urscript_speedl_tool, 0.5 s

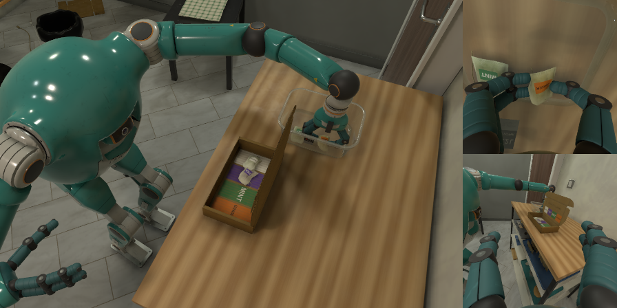R -316 643 234, 77 7 64, 63 -28 -73, 126, tips 0 -75 146, 12 74 147, -12 74 147. L 269 817 616, -1 100 0, 95 1 -31, 25, tips 0 23 129, 12 -20 130, -12 -18 130. Base. Camera 818, 0 82 58, 100 -1 0

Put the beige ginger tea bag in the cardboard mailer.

speedl(in_tool([0.000, 0.000, 0.000, 0.00, 0.00, 0.00]), a=5) # right
rq_move(0) # right
set_thumb([0.000, 0.000, 0.000]) # right
set_index([0.000, 0.000, 0.000]) # right
set_middle([0.000, 0.000, 0.000]) # right
speedl(in_tool([0.000, 0.000, 0.000, 0.00, 0.00, 0.00]), a=5) # left
rq_move(236) # left
set_thumb([0.000, -0.008, -0.001]) # left
set_index([0.000, 0.013, -0.001]) # left
set_middle([0.000, 0.015, -0.001]) # left
set_base([0.000, 0.000, 0.000])
